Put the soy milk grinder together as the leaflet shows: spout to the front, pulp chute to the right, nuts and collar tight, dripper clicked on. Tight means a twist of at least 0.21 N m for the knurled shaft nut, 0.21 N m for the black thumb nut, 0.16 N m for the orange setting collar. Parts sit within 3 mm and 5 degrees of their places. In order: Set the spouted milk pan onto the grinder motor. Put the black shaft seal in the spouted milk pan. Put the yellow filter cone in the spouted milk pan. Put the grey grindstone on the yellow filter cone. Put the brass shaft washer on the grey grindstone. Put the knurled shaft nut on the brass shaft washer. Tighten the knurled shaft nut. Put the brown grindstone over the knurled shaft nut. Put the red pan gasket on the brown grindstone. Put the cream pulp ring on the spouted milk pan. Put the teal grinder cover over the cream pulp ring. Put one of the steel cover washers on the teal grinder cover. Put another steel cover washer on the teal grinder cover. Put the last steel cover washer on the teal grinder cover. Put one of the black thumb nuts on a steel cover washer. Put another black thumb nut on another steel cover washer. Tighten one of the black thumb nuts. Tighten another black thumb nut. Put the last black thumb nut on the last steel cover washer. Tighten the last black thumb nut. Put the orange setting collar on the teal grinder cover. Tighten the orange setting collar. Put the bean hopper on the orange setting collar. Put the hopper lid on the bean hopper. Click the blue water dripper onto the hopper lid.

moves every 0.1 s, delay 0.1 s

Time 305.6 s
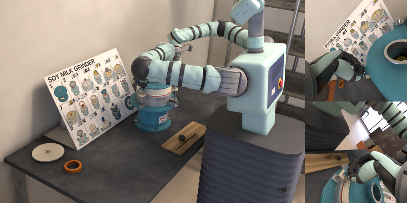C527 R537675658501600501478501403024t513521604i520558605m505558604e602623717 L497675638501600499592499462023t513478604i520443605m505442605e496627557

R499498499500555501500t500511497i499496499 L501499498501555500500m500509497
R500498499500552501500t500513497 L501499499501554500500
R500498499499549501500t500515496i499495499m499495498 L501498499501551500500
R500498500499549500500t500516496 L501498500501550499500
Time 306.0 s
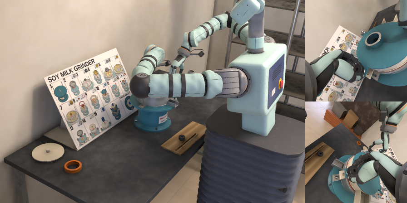C527 R537675658501600500415501448024t513520604i520557605m505557605e609611718 L497675637500600499537499407023t513478604i521444605m505442605e496635543

R500498500500551500500t501516496 L502499500501551499500
R499498500501553501500t502517496i500494499m500493498 L502498500501552500500
R499498500501554501500 L502498500500553500500
R499497501501554501500e458476467 L502498500500554500500
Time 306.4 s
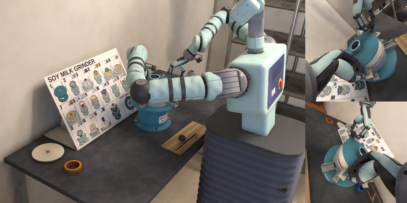C527 R537675658501600499403501524024t512521604i520557605m505557605e599605711 L497675637500600499460499408023t513479604i521444605m505443605e497641546

R499497501501555501500 L503498500500555500500
R500498500502550500500t501512497i499497499m500496499 L503498500500550500500t500489497i499504499m500505498
R501497500502532500500t500503499i499500500m500499500 L503498500500533500500t500497500i500501500m500501500
R501497501502516500500t501500500i500501500m500501500 L503498501500516501500t499500500i500499500m500499500
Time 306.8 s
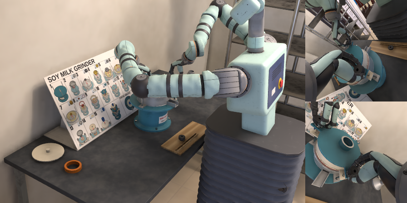C527 R537675658500600499439500579025t511520605i520556605m505557605e586594695 L497675637501600501411501454024t513481604i520445605m505443605e498641561

R501497501501508500500t501499500i500502500m500502500 L503498501499508501500t500501500i500498500m500498500
R501498500501498500500t501499500i500503500m500502500 L502498500499498501500i500497500m500497500
R501499500500475499500t501499500i500503500m500503500 L502499500499474501500t499500499i500496500m500496500
R501499500500454499500t501498500i500503500 L501499501499454501500t499502499i500496500m500496500
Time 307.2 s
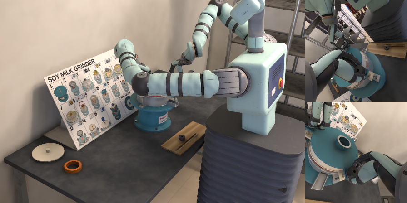C527 R537675658500600500432500573030t512517605i520559605m505560605e587595697 L497675637500600500416500445030t513483605i520442605m505441605e497641558

R502499500500446500500t500498500 L501499501499447501500
R502499501500445500500 L501498500500445500500
R502500501500445500500t500499500 L501498499501445500500
R502500500499445500500i500501500m500501500 L500499499501446500500t500499500i500498500
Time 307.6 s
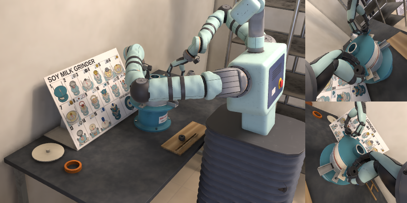C527 R537675658501600501400501500033t512516605i520561605m505561605e603608714 L497675638500600499483499401034t513485604i520439605m505438605e497638543

R501499500499449501500t501500500 L500499499501449500500
R500498500499452501500 L500498499500452501500
R499498501499451500500t500501500e501524506 L500498499500451501500
R500499500499448500500t500503499m500499500 L500498500500448501500i500501500m501501500
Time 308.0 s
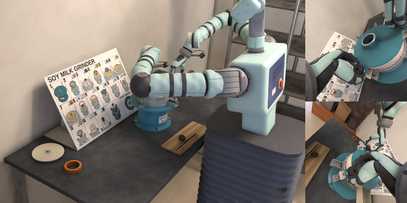C527 R537675658501600502427502431034t513515605i520562605m505562605e609614718 L497675637501600499556499417034t513484604i520438605m505438605e496631544

R501499499498445500500t500506499i500496500m500495500 L500498500500445501500t500496500i500504500m501505500
R501498499498445500500t500505500 L500497500500446501500m501500500
R501498498498458500500t500504500m500495500 L501497499500459502500i500505500m500499500
R501498498499477500500t500499500i499500500m500499500 L501497498499477502500t500497501i500504500
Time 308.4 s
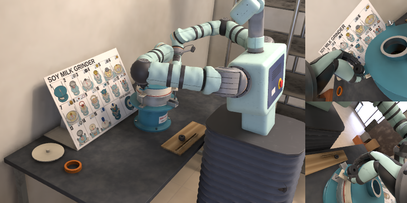C527 R537675658500600500494500400027t513519604i520559605m505558605e600625716 L497675638501600501597499476028t513481604i521441605m506439605e497623560

R501498498500507500500t500506499i499498500m500498499 L501497499499507501500i499500500
R501498498501537500500t499511497i499496499m500496498e521487509 L501498499500537500500t500497500i499499500
R501498499501552500500t500509498m500497498 L501499498500552500500t500499500i499501500
R500498499500555500500t501510498m500496499 L500498498500555501500t500494498i500504499m500503499
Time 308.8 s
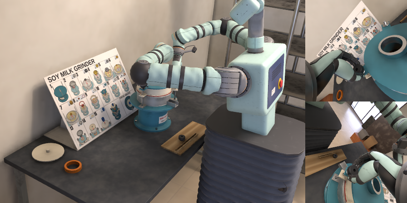C527 R537675658500600501454501411025t512520604i520559605m505558605e606620718 L497675638501600499580498440027t514479605i520441605m506438605e496629551

R500498499500552501500t502511497i500495499m500495498 L500498499501553501500t500489497i499508498m500506498
R500498499500549501500t502513497m500494498 L500499499501550500500t500484496i499510498m500509498
R500498499499549501500t502515496i499494499m500494498 L500498499501550500500t500485496
R500498499499551501500 L500498500501551500500
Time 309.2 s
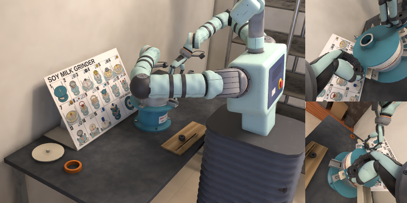C527 R537675658501600500405501468025t512520604i520558605m505558605e608609717 L497675637500600498515498401024t513478604i520444605m506440605e497635542

R500497500500553501500t502516496i499494499m500493498 L500498500501553500500t500484495m499506498
R499497500501554501500t503516496 L500498500501555499500
R499497500501554501500e456474463 L501498501501555499500i499506498
R500497500501555500500 L501498501501556500500
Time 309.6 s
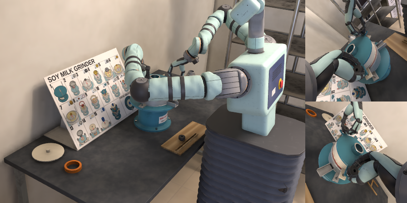C527 R537675658500600498412501547024t511520604i520557605m506557605e594602707 L497675637500600499439499421024t514479604i520444605m505441605e496640550

R500497500502545500500 L502498501501546500500
R500497500502522500500 L502498502501523500500
R501497500502506500500
R501497501501501500500t506517496m499493498
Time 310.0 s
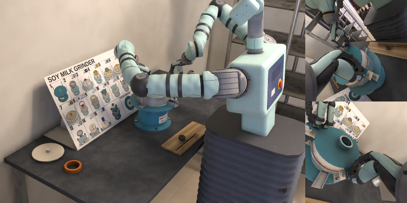C527 R537675658500600500438500578024t510520604i520557605m506557605e586595695 L497675637500600500412500452024t515479604i520444605m505442604e497640560

L503497502500501500500
Lt497483495m501504499
hold
R500497501500502500500t503509498i500497499m500496499 L503498502500502500500t498491498i500503499m500502499
